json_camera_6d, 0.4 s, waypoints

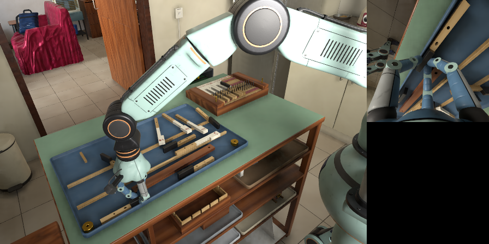R -128 205 729, 5 84 55, -61 -41 68, 7, tips 0 -21 147, 6 3 146, -6 2 146. Base. Camera 1415, -5 -84 -55
{"arm": {"position": [-0.128, 0.205, 0.729], "rotation": [-0.792, 0.370, -0.486, -0.608, -0.407, 0.681], "gripper": 0.007, "thumb": [0.000, -0.021, 0.147], "index": [0.006, 0.003, 0.146], "middle": [-0.006, 0.002, 0.146]}, "base": [0.000, 0.000, 0.000]}

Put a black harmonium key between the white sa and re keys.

{"arm": {"position": [-0.129, 0.181, 0.717], "rotation": [-0.787, 0.373, -0.492, -0.615, -0.405, 0.677], "gripper": 0.000, "thumb": [0.000, -0.012, 0.143], "index": [-0.004, -0.002, 0.140], "middle": [0.006, -0.003, 0.140]}, "base": [0.000, 0.000, 0.000]}
